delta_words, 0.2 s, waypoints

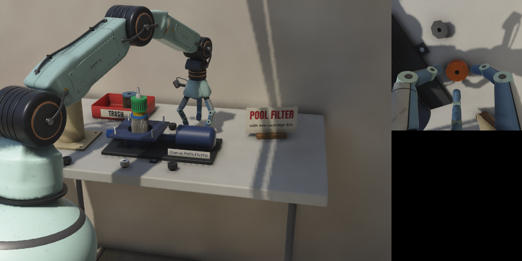R 2 585 1521, -1 100 -1, 92 1 38, 63, tips 0 -40 146, 34 20 146, -34 20 146. Base. Camera 1389, 0 38 93, 100 1 0

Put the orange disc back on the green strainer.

R right 0 tipaway 0 open 1t500501500i500500500m500500500 B500500500
